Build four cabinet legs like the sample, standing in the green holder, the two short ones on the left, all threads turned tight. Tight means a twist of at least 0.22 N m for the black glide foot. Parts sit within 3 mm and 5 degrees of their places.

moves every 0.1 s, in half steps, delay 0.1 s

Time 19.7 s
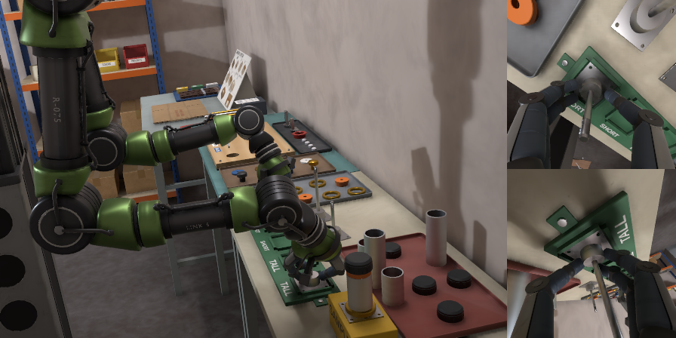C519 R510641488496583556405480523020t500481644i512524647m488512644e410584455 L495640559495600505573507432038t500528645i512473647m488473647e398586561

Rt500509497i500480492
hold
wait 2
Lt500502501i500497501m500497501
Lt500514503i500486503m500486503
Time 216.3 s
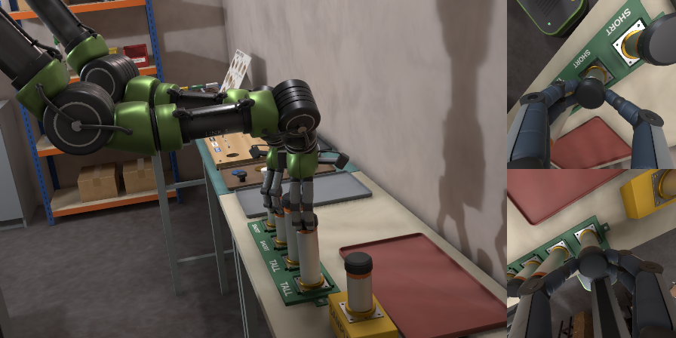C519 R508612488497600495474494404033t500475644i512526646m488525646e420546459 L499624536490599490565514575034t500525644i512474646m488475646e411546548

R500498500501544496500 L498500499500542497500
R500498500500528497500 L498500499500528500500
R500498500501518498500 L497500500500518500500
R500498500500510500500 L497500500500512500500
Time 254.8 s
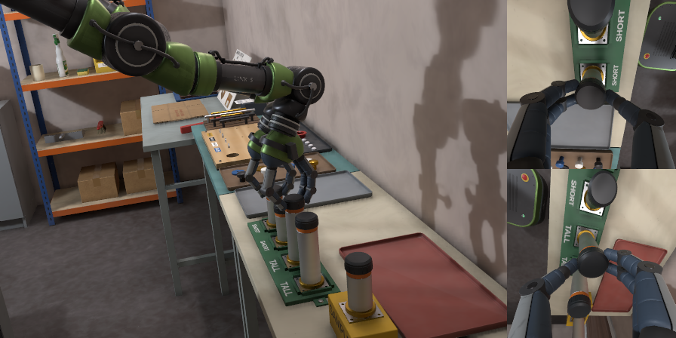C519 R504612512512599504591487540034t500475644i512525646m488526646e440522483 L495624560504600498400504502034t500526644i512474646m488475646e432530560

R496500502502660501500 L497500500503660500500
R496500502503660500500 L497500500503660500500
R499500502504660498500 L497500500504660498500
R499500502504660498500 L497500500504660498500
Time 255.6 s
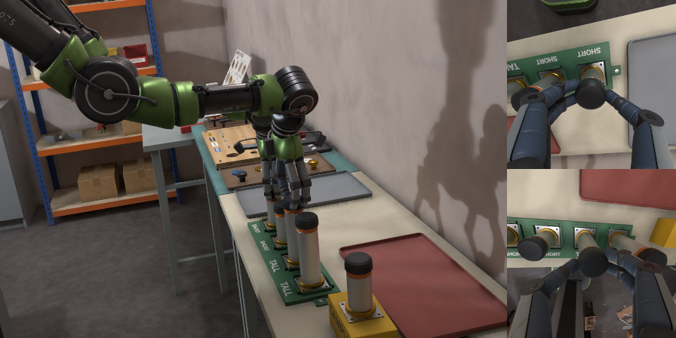C519 R504612512502599487525487404034t500475644i512525646m488526646e427539472 L495624560498600496518504598034t500526644i512474646m488475646e409548555

R499500502502584497500 L497500500502584497500
R500500500502564497500 L498500499501564496500
R500500500502548497500 L498498499500548497500
R500500500500532497500 L498498499500532497500
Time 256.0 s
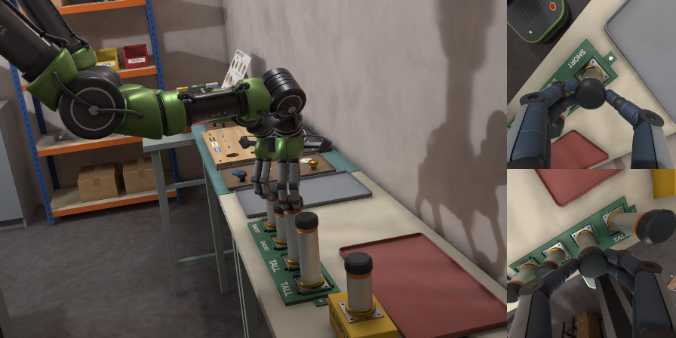C519 R504611512496599489475488404034t500475644i512525646m488526646e422543470 L495624560497600498564503577034t500526644i512474646m488475646e400553556

R498500499500520497500 L498498499501520498500
R498500499500514497500
L498500499500508500500
R498500499500508500500
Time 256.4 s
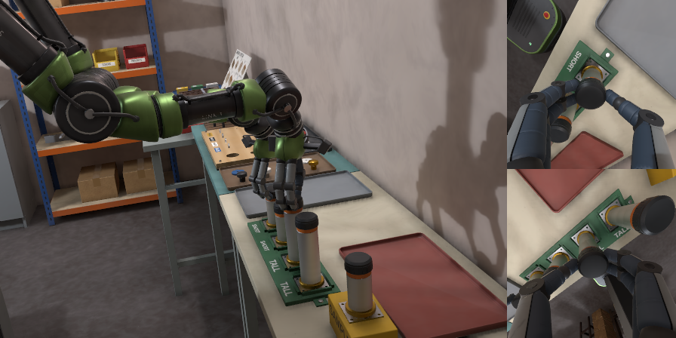C519 R504612512495599489463488408034t500475644i512525646m488526646e420544470 L495624560497600498574503567034t500526644i512474646m488475646e398554557

R498498499500498500500 L498498499500498500500
hold
hold
hold
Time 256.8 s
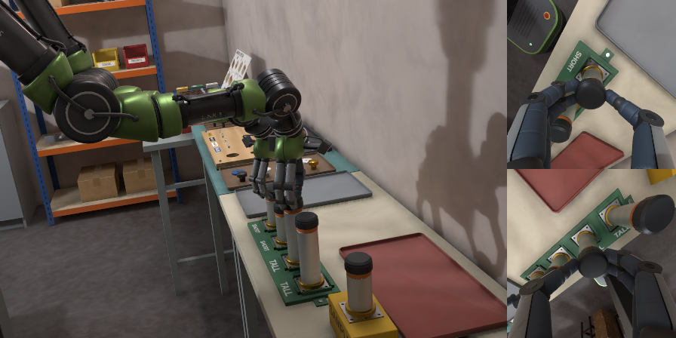C519 R504612512495599489463488408034t500475644i512525646m488526646e420544470 L495624560497600498573503568034t500526644i512474646m488475646e398553557

hold
L498498499501502498500
L498498499500504497500
L500498500500508497500
L500498500500512497500
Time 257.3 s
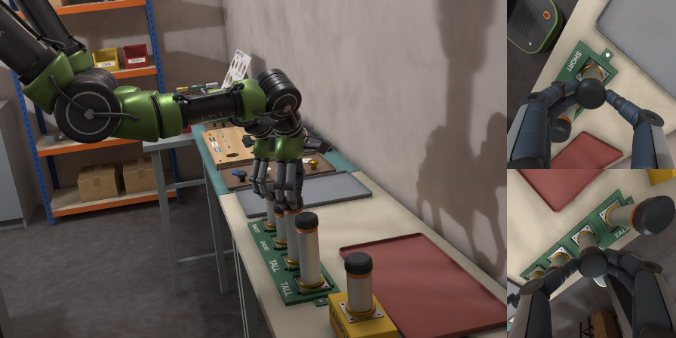C519 R504611512495599489463488408034t500475644i512525646m488526646e420544470 L495624560498600498574503568034t500526644i512474646m488475646e398554557

L500498500501514498500
L498498499501514498500
L498498499501512498500
hold
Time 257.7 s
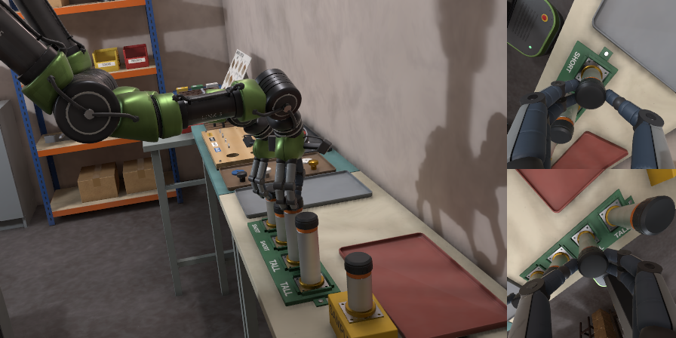C519 R504611512495599489463488408034t500475644i512525646m488526646e420544470 L495624560498600498578503563034t500526644i512474646m488475646e397554557

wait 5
L501498498
hold
hold
hold
Rt500513497i500488497m500488497 Lt500486496i500512497m500511497
Rt500499500i500499500m500499500 Lt500501500i500501500m500501500
Rt500499500i500501500m500501500 Lt500501500i500499500m500499500
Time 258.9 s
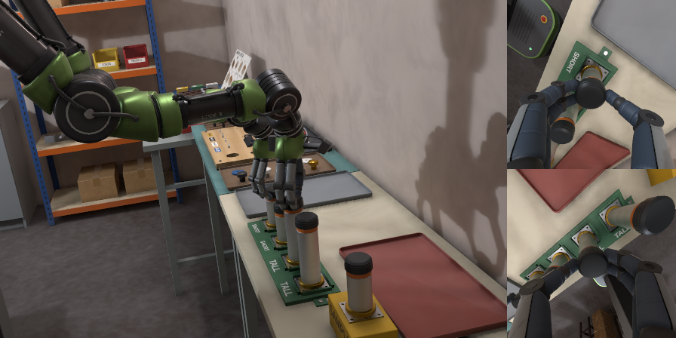C519 R504611512496599489463488408035t500474644i512525646m488526646e420544470 L495624560498600498579502562035t500526644i512473646m488475646e397554557

Rt500498500i500503500m500503500 Lt500503500i500498500m500498500
Rt500498500i500504500m500504500 Lt500503500i500497500m500496500
R496498499t500493500i500510500m500508500 Lt500508501i500493500m500491500
Rt500481500i500517500m500516500 Lt500516501i500483500m500482500
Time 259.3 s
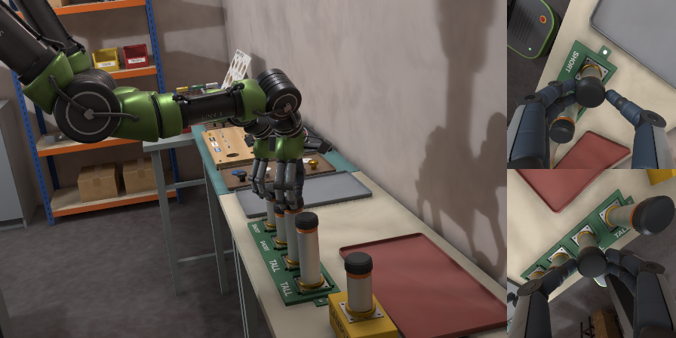C519 R504611512495599489463488408041t500470645i512529647m488529647e420544470 L495624560498600499579502561042t500529644i512469647m488471647e397554557

Rt500481501i500518500m500517500 Lt500518501i500482500m500482500
Rm500513500 Li500487500
Rt500495500 Li500495500
hold
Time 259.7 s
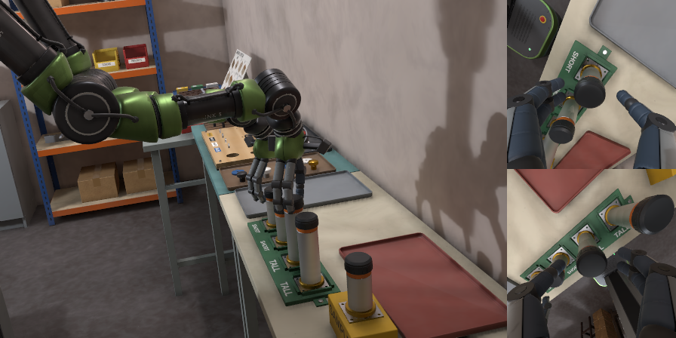C519 R504611512495599489462488408078t500452646i512546647m488546647e420545470 L495624560499600499579502561077t500547646i512452647m488454647e397554557

hold
Lt500501500
hold
R498496499 L497496500
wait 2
R498496499 L498496499
R497488500 L498488499
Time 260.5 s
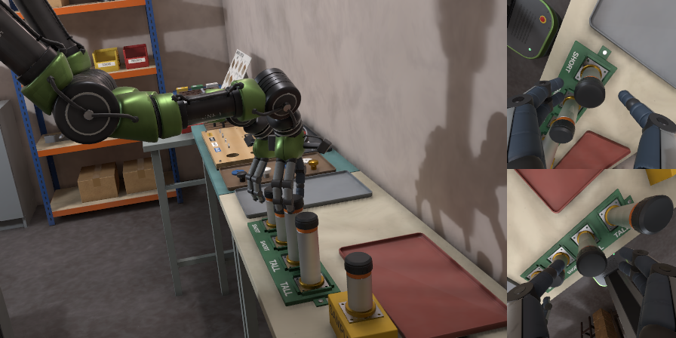C519 R504611512495599489462488408079t500451645i512548647m488548647e420545470 L495624560499600499579502561080t500549646i512452647m488452647e396554557

R497474500 L498472499
R496450499 L491446498
R491420495 L479416501
R471414485504500498500 L456398501
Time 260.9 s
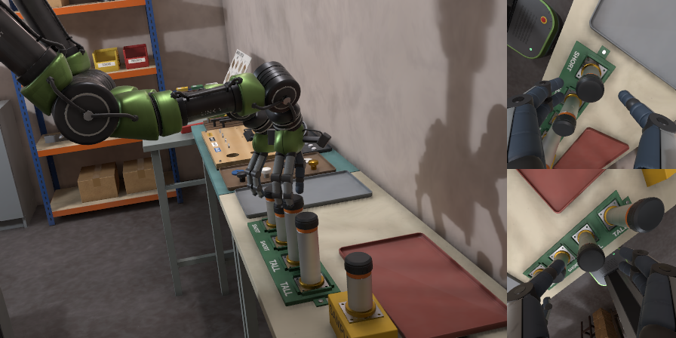C519 R504607512496599489462488408079t500451645i512548647m488548647e419545470 L495619560499600499579502561080t500549646i512452647m488452647e396554557

R438430469508500496500 L429396503
R408458456511500496500 L405406505501500498500
R389478447514500495500 L387420506
R395490449514500495500 L391434504501500498500
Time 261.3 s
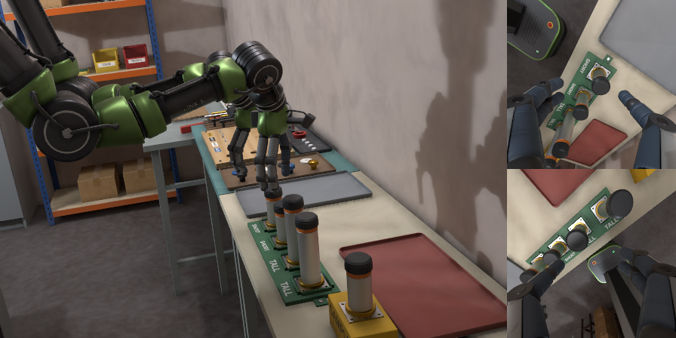C519 R495596508498600494462493408079t500451645i512548647m488548647e411550466 L485604561500600499579501561080t500549646i512452647m488452647e387557558

R415496459511500496500 L411452504503500500500
R442500473507500498500 L439468503
R469500484
R488502493502500501500
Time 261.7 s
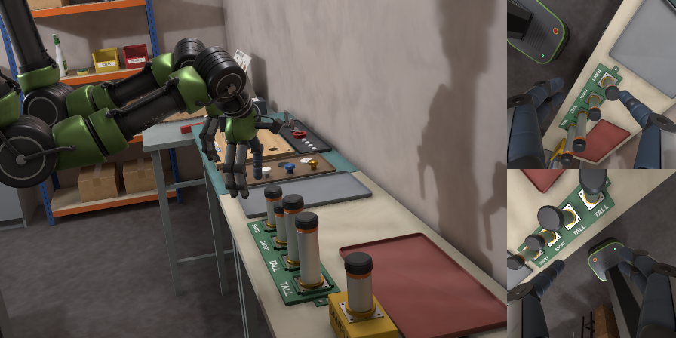C519 R482595502501600500462500407079t500451645i512548647m488548647e396557459 L471596561501600500579499561080t500549646i512452647m488452647e374560559

hold
hold
R496498499
hold
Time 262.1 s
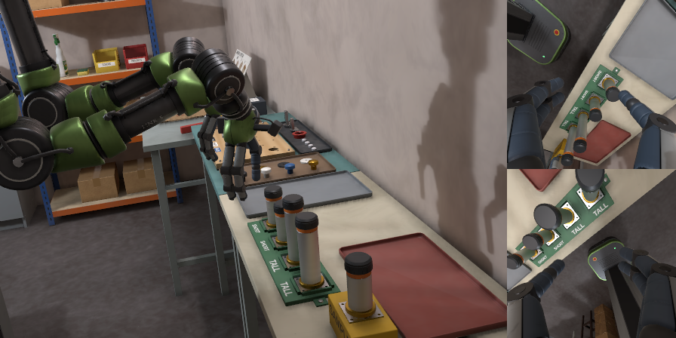C519 R482596501500600500462500407079t500451645i512548647m488548647e395557458 L470596562500600500579500561080t500549646i512452647m488452647e372560559

hold
R497498500 L496498499
hold
hold
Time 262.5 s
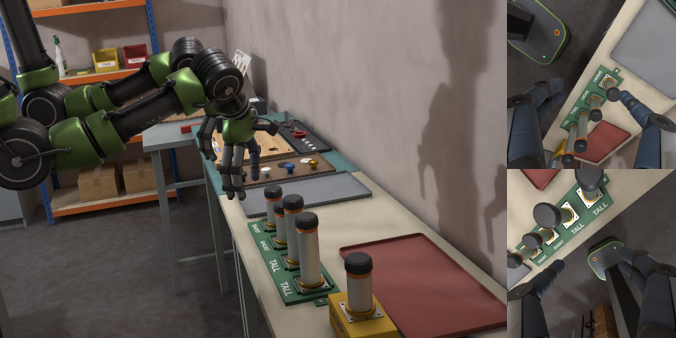C519 R481595501500600500462500407079t500451645i512548647m488548647e395557458 L470595561500600500579500561080t500549646i512452647m488452647e372560559

hold
hold
hold
hold
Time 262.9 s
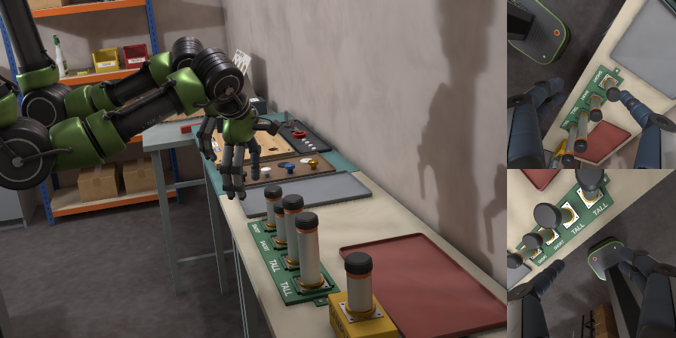C519 R481595501500600500462500407079t500451645i512548647m488548647e395557458 L470595561500600500579500561080t500549646i512452647m488452647e372560559

hold
hold
hold
hold
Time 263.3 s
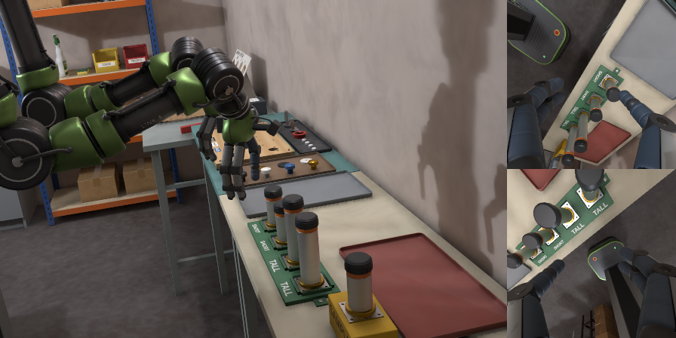C519 R481595501500600500462500407079t500451645i512548647m488548647e395557458 L470595561500600500579500561080t500549646i512452647m488452647e372560559

done
